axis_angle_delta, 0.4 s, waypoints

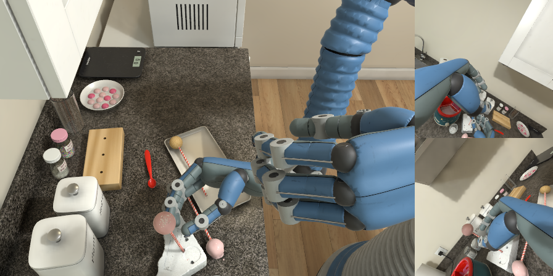R 816 79 147, 62 77 -15, 78 -63 -2, 24, tips 26 50 198, 37 99 200, 7 100 200, -22 101 194. L 653 129 482, 59 -62 -52, -77 -63 -13, 46, tips 26 -39 198, 37 -110 200, 7 -110 200, -22 -112 194. Camera 756 445 862, 1 -64 -77, -100 -1 0

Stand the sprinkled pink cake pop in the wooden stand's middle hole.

right position: 2.0 2.2 -0.6; rotation: -0.55 0.36 -0.75 0.3; gripper: 1.6; thumb: 0.0 0.4 0.0; index: 0.0 -0.2 0.0; middle: 0.0 -0.5 0.0; ring: 0.0 -0.3 0.0
left position: -0.1 -0.1 0.1; rotation: 0.31 -0.67 -0.68 0.1; gripper: 4.5; thumb: 0.0 0.0 0.0; index: 0.0 0.0 0.0; middle: 0.0 -0.1 0.0; ring: 0.0 0.0 0.0
